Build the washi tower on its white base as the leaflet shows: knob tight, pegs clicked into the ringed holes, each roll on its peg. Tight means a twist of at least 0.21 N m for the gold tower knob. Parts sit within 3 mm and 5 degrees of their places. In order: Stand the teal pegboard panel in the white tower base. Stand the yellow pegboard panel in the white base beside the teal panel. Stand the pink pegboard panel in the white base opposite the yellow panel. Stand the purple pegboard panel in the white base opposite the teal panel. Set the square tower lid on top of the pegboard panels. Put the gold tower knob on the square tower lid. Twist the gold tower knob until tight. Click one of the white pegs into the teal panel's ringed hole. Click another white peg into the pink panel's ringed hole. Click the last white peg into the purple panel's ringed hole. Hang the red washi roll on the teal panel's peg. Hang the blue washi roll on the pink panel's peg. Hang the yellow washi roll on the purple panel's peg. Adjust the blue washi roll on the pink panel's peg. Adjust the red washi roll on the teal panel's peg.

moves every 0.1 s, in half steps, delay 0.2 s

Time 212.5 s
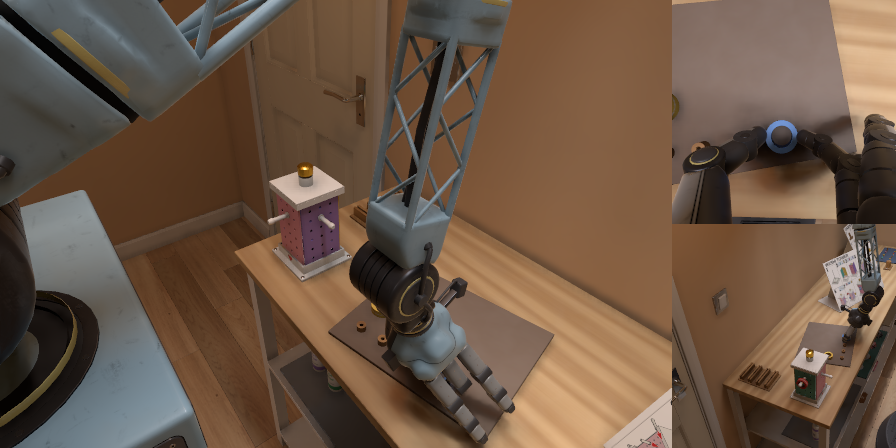C535 R538659364532593521560497420039t500465676i530609669m500527677r470609670e526479360

R500478500i500494504m500487497r500493504
R494464501498496501500
R486454504495488503500
R471442514488468511500i500499500r500496502
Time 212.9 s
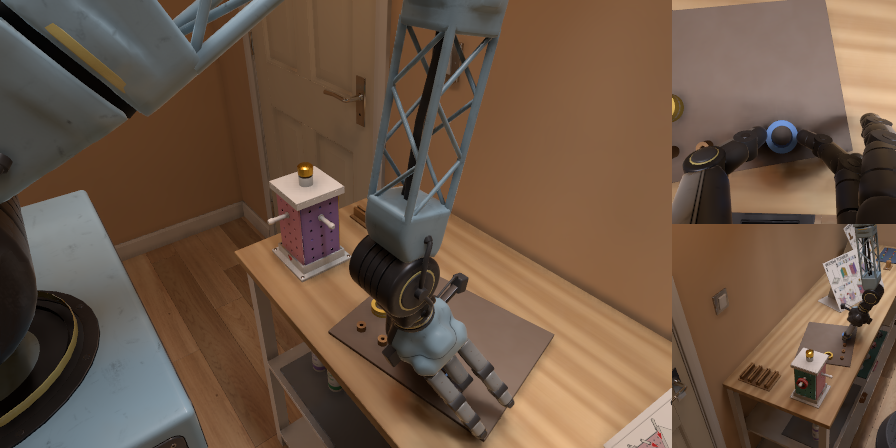C535 R538656364532593520560497420039t500465676i530605672m500527677r470604672e525477359

R456436523482452517500
R447436524476444518500
R441442525473442518500i500497501r500497501
R437450527472442516500
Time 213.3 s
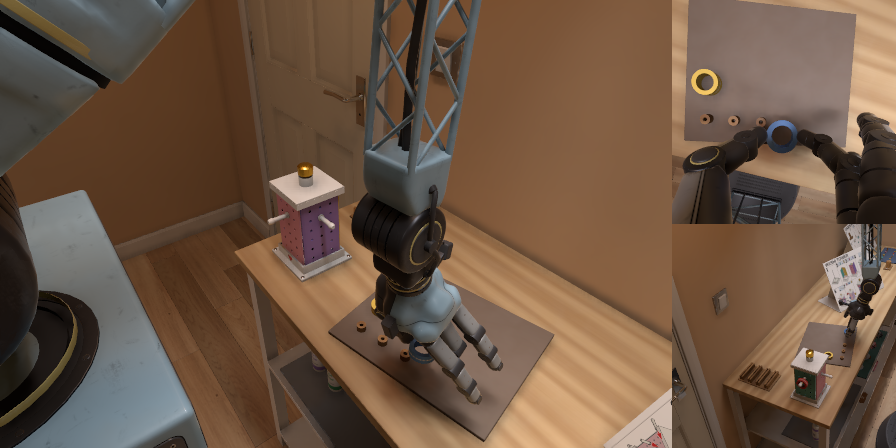C535 R530643367519596518579496438039t500465676i530602673m500528678r470600674e516463355

R436456525471442514500i500495502r500497501
R434460526471442510500i500495502r500497501
R431462528469442506500e422474536
R429466529469442502500e424480537
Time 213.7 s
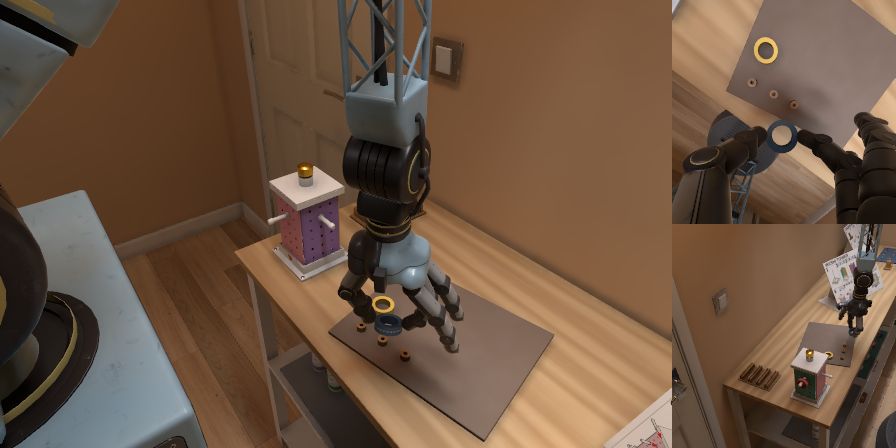C535 R517633372505600503597496477039t500465676i530598675m500528678r470597675e501450356

R430470531469440499500e425486539
R427472530468442497500e431492537
R426474531468442493500e437496534
R426476531470442488500e445502532
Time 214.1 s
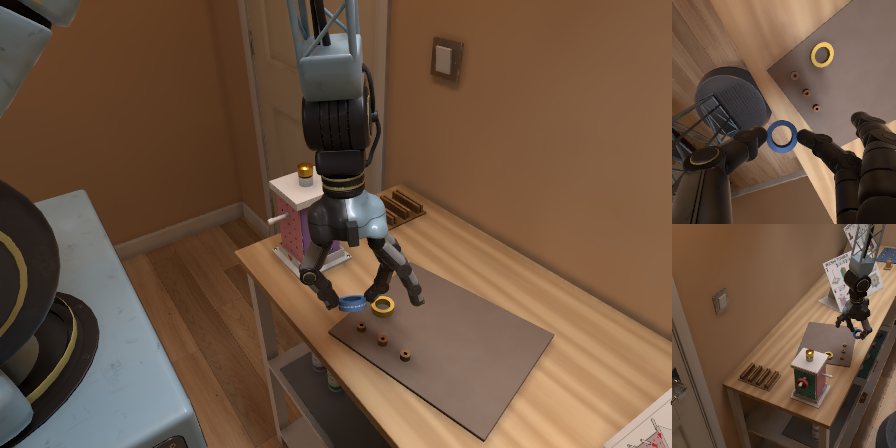C535 R502626378507598484598497521039t500465676i530596676m500528678r470595676e484445363

R425480534473442486500e442508536
R428482535475446485500e430510543
R428484532477448484500e421512548
R430488531480448482500e433518544
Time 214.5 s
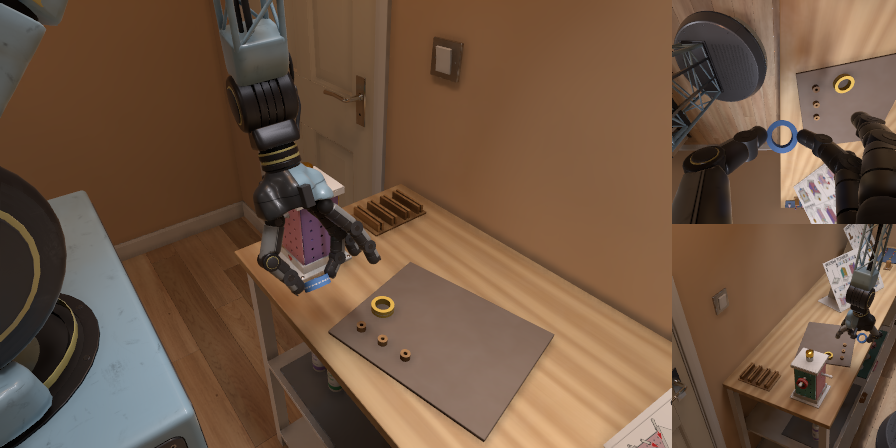C535 R486621384525592471580497560039t500465676i530596676m500528678r470595676e471445370

R431490533484446480500e435522543
R432494535486448476500e420526546
R431496537488448475500
R434500538488448475500
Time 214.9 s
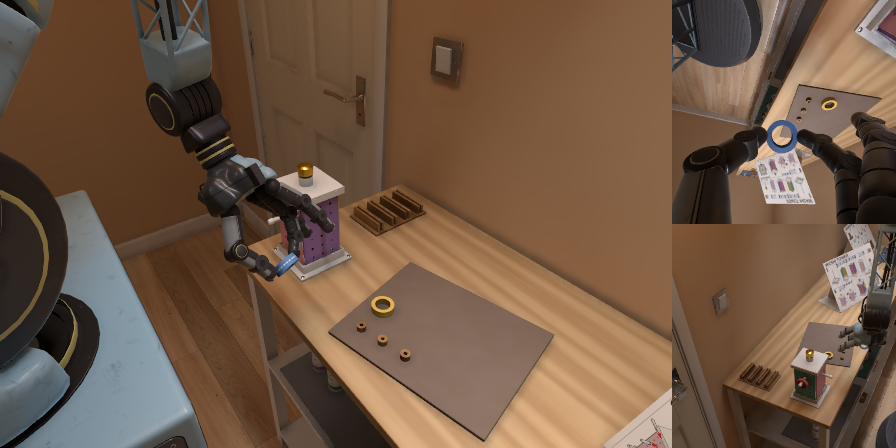C535 R473618391549583473550498586039t500465676i530596676m500528678r470595676e456448379

R438504541492446474500
R440508544496444472500
R442514547499444470500
R450520554502442471500
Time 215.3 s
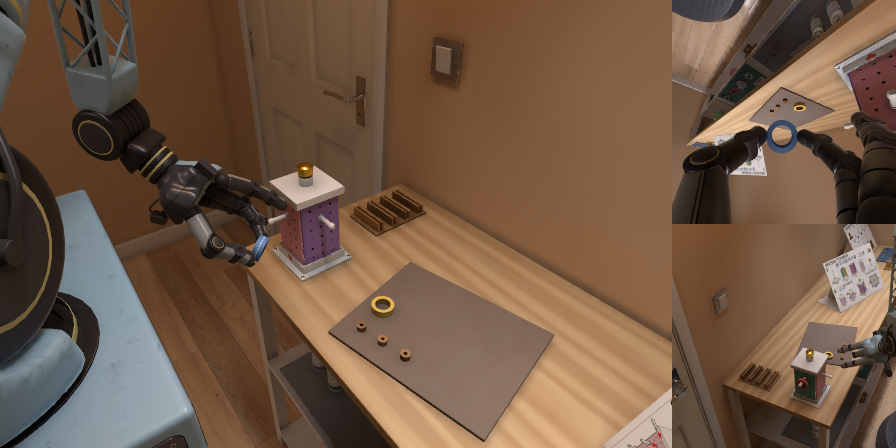C535 R459618400571570492513498599039t500465676i530596676m500528678r470595676e436455388

R461530560504442470500
R474540566508442470500
R485550571512440472500e415606545
R501552569512446477500
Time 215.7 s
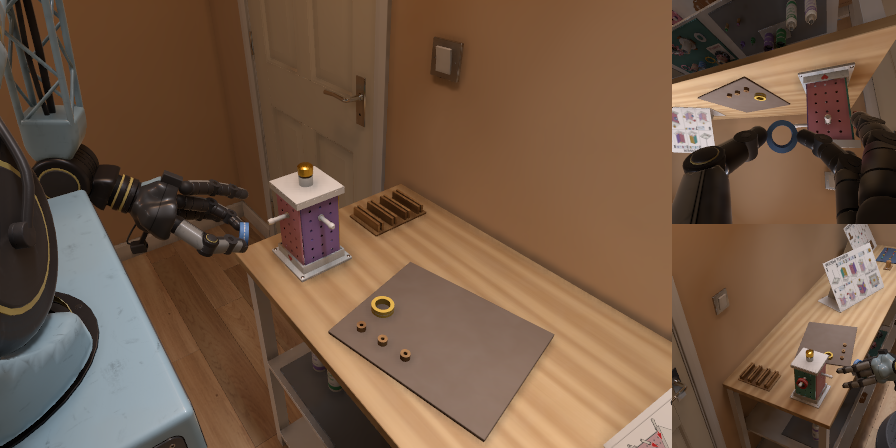C535 R450622413581554524472499596039t500465676i530596676m500528678r470595676e413468395

R516544555511460482500
R524530542507474489500
R528514528
R526504517
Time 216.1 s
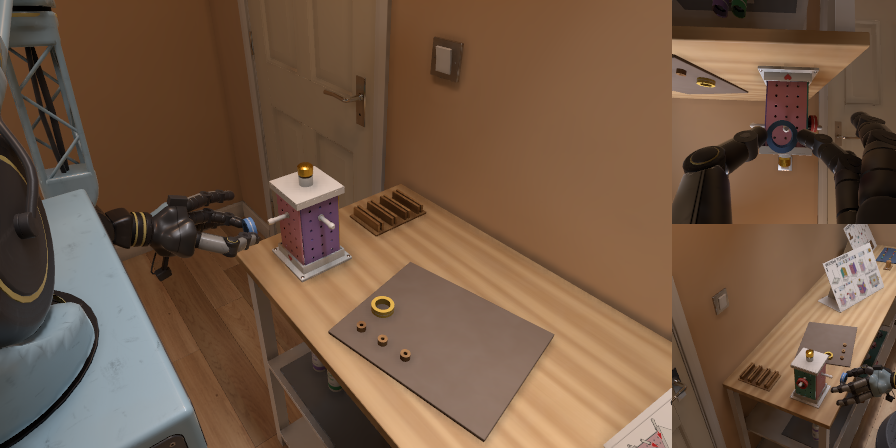C535 R450632427575539554442499581039t500466676i530595676m500528678r470595676e399488403

R521500509t500508498i500499501m500488496
R515500505t500505499m500492498
Rt500504499i500501499m500494498r500502499
Ri500504498r500504498
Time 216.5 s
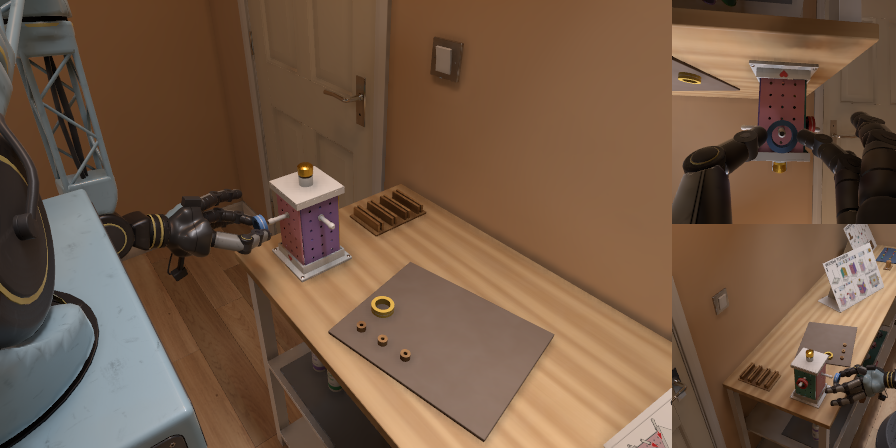C535 R454633431573537557439499579039t500465676i530595676m500528678r470595676e401491405

Rt500505499m500492498r500505498
Rt500506499i500502499m500490498r500502499
Rt500507499i500499501m500489497r500499501
Rt500508498i500497501m500487496r500497501
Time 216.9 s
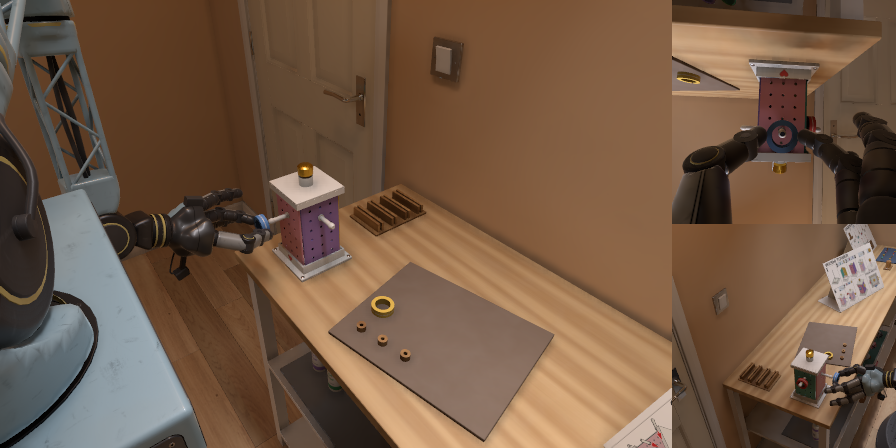C535 R455633431573538557439499579040t500465676i530598675m500528678r470599674e401491406

Rt500509498m500486496r500497501
Rt500507498i500497501m500490497r500497501
R501500502t500508498m500489497
R506500506500498500500t500507498m500490497
R512500509498498501500m500489497
R519500512t500509498m500487496
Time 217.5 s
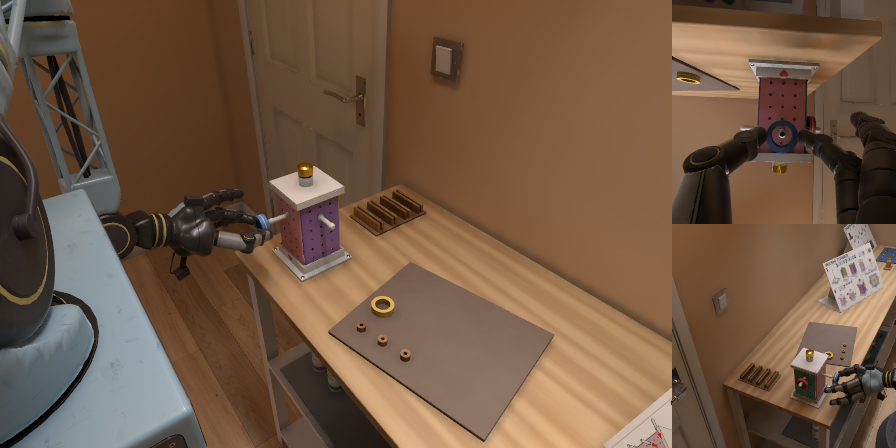C535 R455633432573538557439499579039t500465676i530595676m500528678r470595676e401491406

R523500516t500510498m500486496
R526502517
R522504515
R516506512501498502500t500508498m500487496
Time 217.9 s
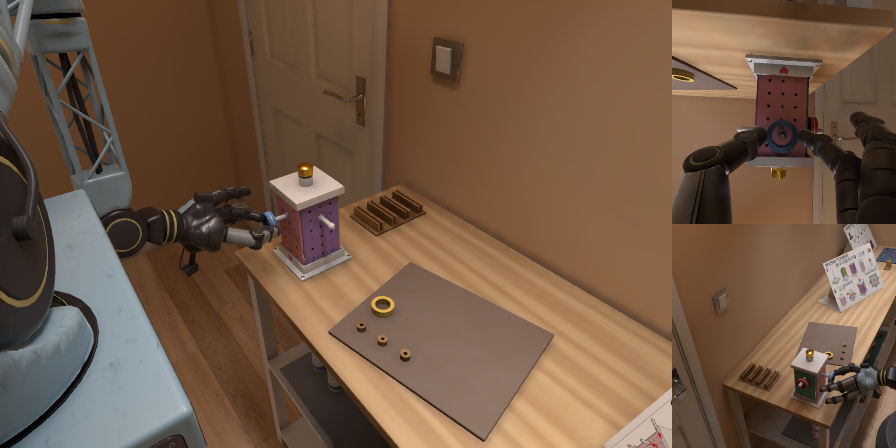C535 R459633435573538557439500579039t500466676i530595676m500528678r470595676e404491406

R512506509t500505499m500492498
R509506504t500503499i500502499m500494498r500502499
R504506502i500505498r500504498
Rt500505499m500492498r500505498
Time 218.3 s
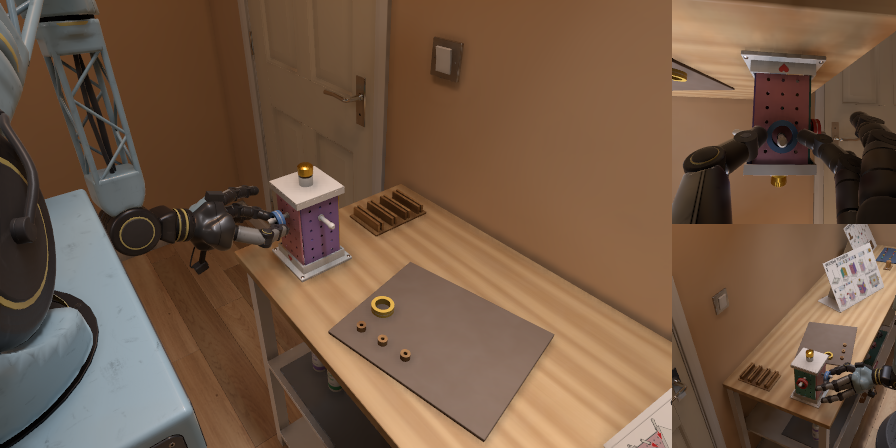C535 R462634437572539558438499578039t500466676i530595676m500528678r470595676e407492408

Rt500507499i500502499m500491498r500502499
R502500499i500498501m500489497r500499501
Rt500504499i500498501m500493498r500498501
Rt500501500i500501500m500499500r500499500
Rt500499500m500501500r500501499
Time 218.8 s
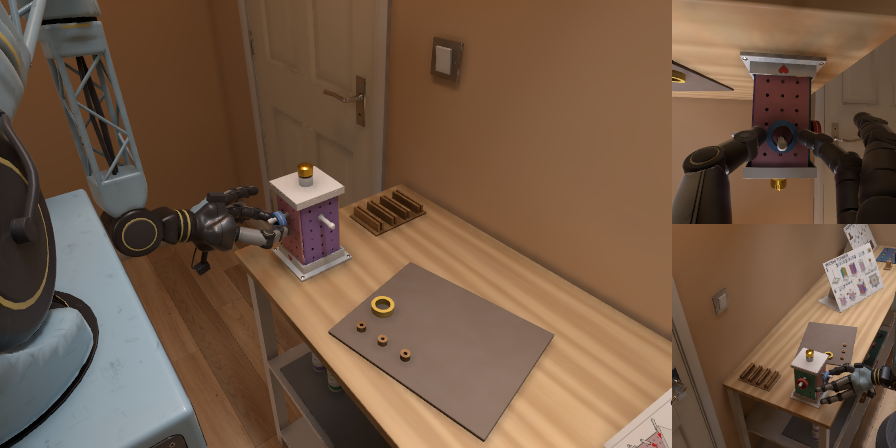C535 R463635437572539558438499578040t500465676i530598675m500528678r470598674e408493408

Rt500499500
Rt500498500m500501500
Rt500498500
Rt500495500m500504500
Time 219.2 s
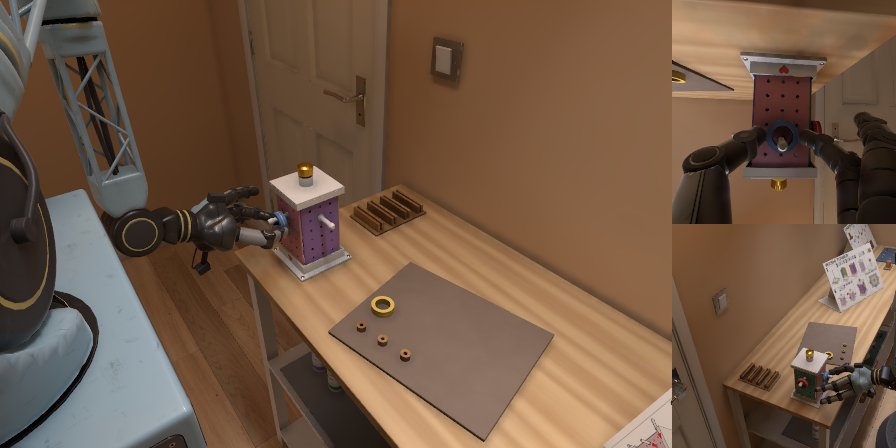C535 R463635437572539558438499578043t500464676i530599675m500530678r470598674e408493408

Rt500495500i500511493m500507500r500511494
Rt500496500i500516490r500518489
Rt500499500i500519487r500517490
Rt500501500i500515490r500512492
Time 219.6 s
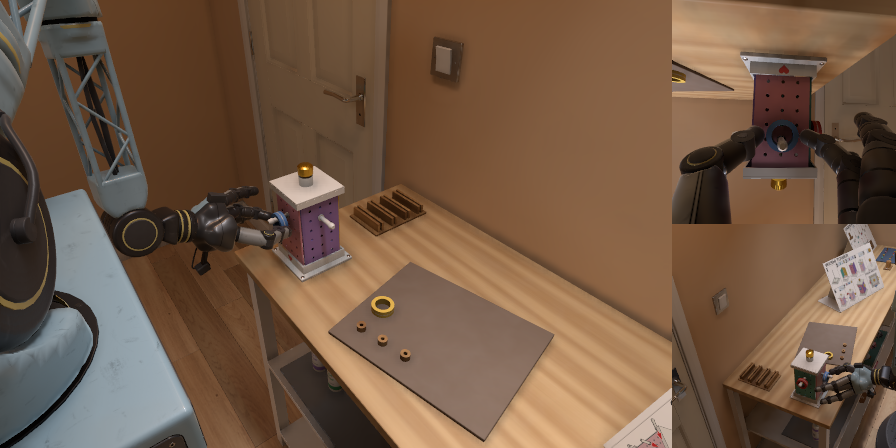C535 R463635437572539558438499578049t500461676i530600674m500533678r470600673e408493408

Ri500511492r500509494
Ri500507495r500508494
Ri500503497r500506495
hold
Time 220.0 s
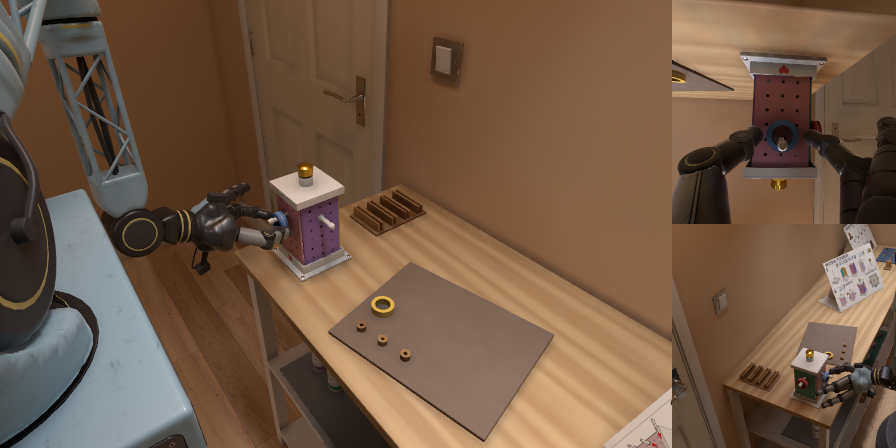C535 R463635437572539558438499578054t500460676i530621660m500537678r470618662e408493408

hold
R494496494t500497500i500501499m500503500r500504496
R486490487t500496500m500504500
R474486478m500504500
